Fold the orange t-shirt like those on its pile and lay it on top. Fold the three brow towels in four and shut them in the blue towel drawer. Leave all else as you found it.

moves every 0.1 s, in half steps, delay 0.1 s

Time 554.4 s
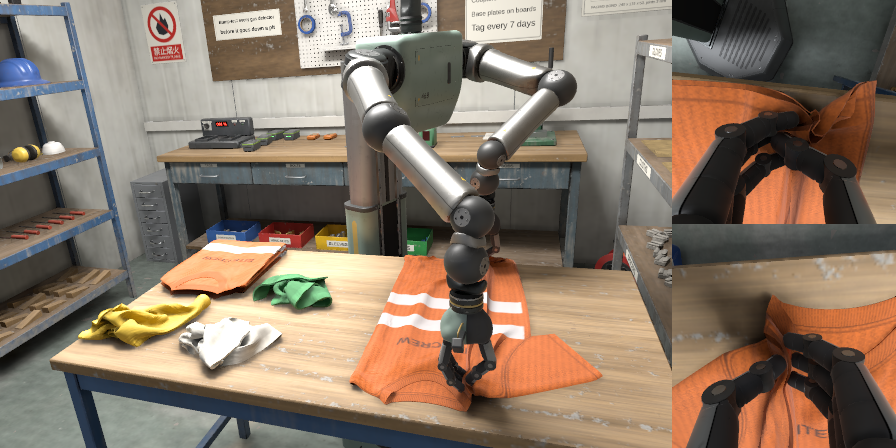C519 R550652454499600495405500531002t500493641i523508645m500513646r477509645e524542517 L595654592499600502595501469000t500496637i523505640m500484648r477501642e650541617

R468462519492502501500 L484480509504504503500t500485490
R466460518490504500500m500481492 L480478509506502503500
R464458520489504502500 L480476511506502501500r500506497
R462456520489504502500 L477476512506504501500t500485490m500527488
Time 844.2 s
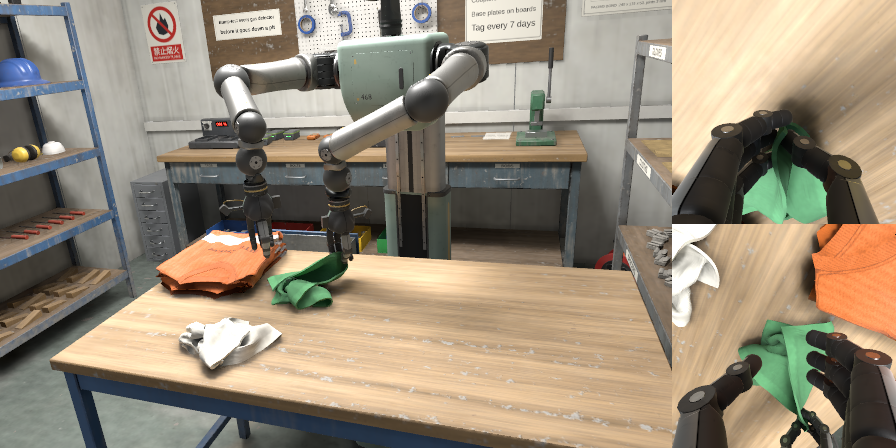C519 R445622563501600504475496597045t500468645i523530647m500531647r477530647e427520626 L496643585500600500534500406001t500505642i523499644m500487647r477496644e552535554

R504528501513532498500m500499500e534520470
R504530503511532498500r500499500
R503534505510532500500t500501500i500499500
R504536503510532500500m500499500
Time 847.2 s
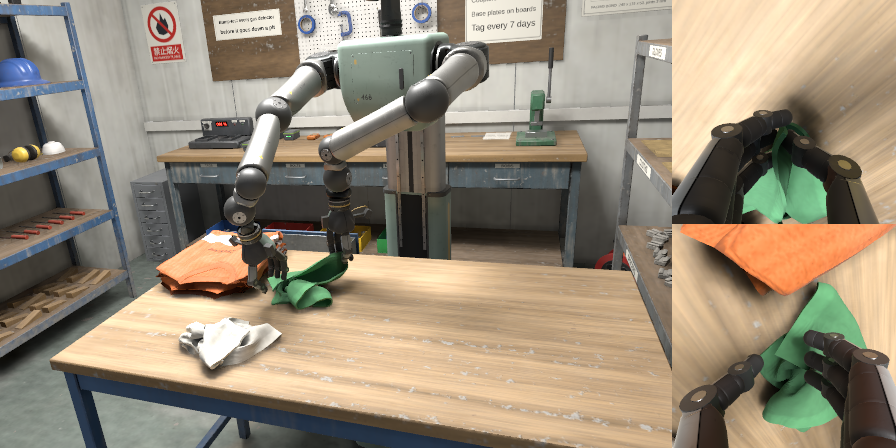C519 R445647565517595526553469579041t500470645i523528647m500528647r477528647e456543610 L496643584500600500534500406001t500505642i523499644m500487647r477496644e552535554

R502522511
R502518511t500502500i500498500m500498500r500498500
R508512514t500503500
R508504514t500507498i500496499m500496499r500496499
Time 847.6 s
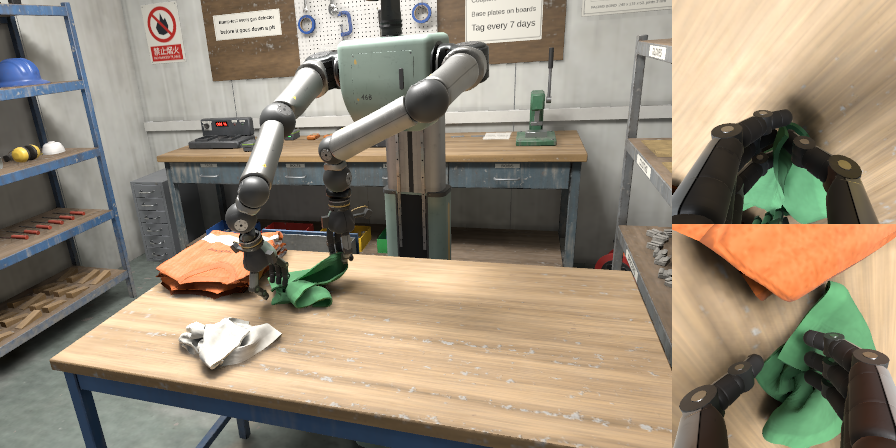C519 R446652566517595526553469579040t500470645i523528647m500528647r477528647e458547610 L496643584500600500534500406000t500505642i523499644m500487647r477496644e552535554

R509498516t500503500i500498500m500498500r500497500
R509496516t500504499i500497499m500498499r500497499
R509498516t500500501i500499500m500499500r500499500
R510498514t500501500r500499500
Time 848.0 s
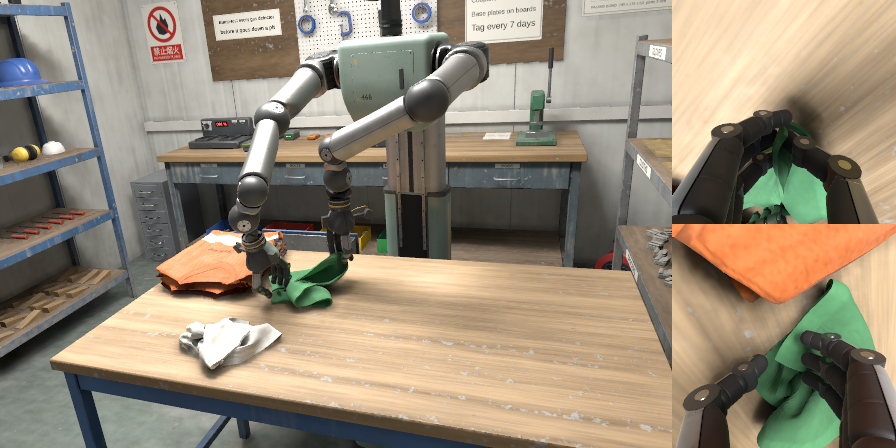C519 R447653568517595526553469579033t500474644i523525646m500525646r477525646e453546612 L496643584500600500534500406000t500505642i523499644m500487647r477496644e552535554

Rt500507499i500497500m500497500r500497500
R503496507t500501500i500499500m500499500r500499500
Rt500505499i500498500m500498500r500498500
Rt500510497i500494499m500495499r500495499
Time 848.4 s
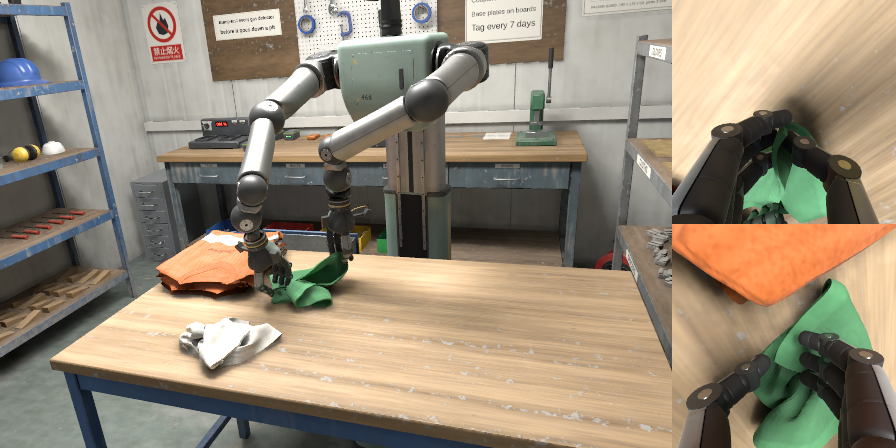C519 R448653569517595526553469579027t500478644i523523646m500523646r477522646e451545613 L496643584500600500534500406000t500505642i523499644m500487647r477496644e552535554

R503498505t500515495i500492498m500492498r500492498
R505498507i500492498m500492498r500492498
Rt500510497i500494499m500494499r500493499
Ri500495499m500495499r500494499
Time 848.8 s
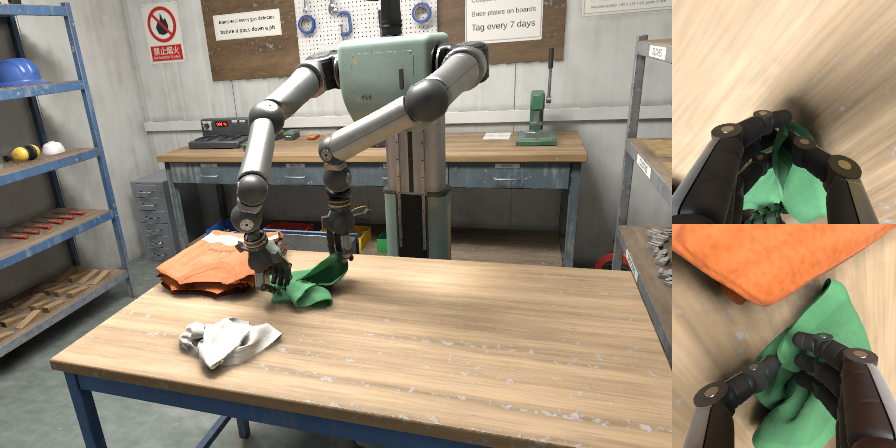C519 R448653569517595526553469579010t500489641i523516645m500517645r477517645e450545613 L496643584500600500534500406000t500505642i523499644m500487647r477496644e552535554

Rt500505499i500496499
R503496505i500496500m500496500r500495500
Rt500504500m500496500r500496500
R503498507t500504499i500497500m500495499r500496499
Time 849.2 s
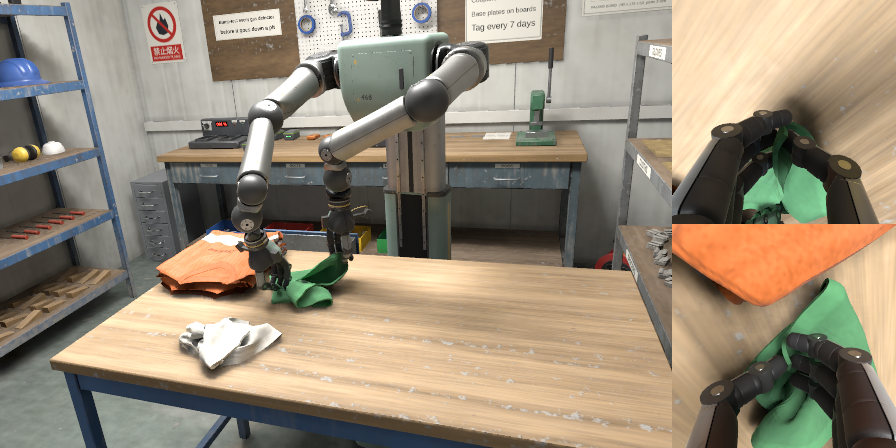C519 R448653569517595526553469579002t500494640i523511644m500513644r477512644e450545613 L496643584500600500534500406000t500505642i523499644m500487647r477496644e552535554

Rt500505499i500497500m500494499r500496499
Rt500506498i500497499
R505496505i500497500m500493499r500497500
Rr500497500
